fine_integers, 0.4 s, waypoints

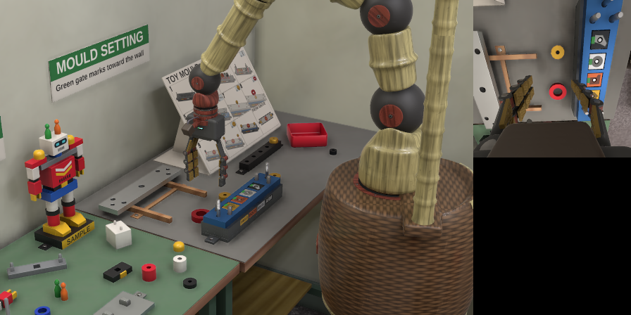R 513 -158 99, -1 0 -100, -93 37 1, 81. Base. Camera 149 1698 1017, 14 -90 -42, -99 -15 0
51348,-15750,9938,17633,-25904,-15,8111,0,0,0

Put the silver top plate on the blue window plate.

67896,-19516,8543,17674,-25955,10,8110,5,-20,0
